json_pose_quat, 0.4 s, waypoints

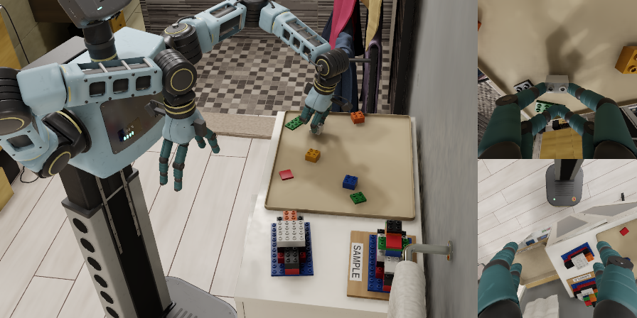R 338 -84 285, 0 0 -100, 0 100 0, 112, tips 19 -66 131, 19 66 131, -19 66 131, -19 -66 131. L 341 441 39, -26 -1 -96, 3 -100 0, 24, tips 19 19 129, 19 -21 131, -19 -4 128, -19 6 128. Base. Camera 984 -759 1062, -47 61 -64, 83 55 -8
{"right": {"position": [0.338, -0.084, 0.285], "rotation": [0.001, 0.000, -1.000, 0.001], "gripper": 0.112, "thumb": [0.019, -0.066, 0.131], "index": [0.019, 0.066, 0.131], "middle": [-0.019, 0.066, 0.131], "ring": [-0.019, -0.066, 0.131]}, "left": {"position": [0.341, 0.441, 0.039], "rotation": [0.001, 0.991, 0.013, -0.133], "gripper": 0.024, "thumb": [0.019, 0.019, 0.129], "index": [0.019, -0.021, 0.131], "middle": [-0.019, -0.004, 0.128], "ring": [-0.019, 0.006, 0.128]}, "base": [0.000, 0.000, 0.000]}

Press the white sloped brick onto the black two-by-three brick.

{"right": {"position": [0.338, -0.085, 0.285], "rotation": [0.001, 0.000, -1.000, 0.000]}, "left": {"position": [0.350, 0.410, 0.099], "rotation": [0.018, 0.983, 0.129, -0.131], "gripper": 0.010, "thumb": [0.019, -0.011, 0.113], "index": [0.019, 0.025, 0.099], "middle": [-0.019, 0.031, 0.096], "ring": [-0.019, -0.031, 0.098]}}
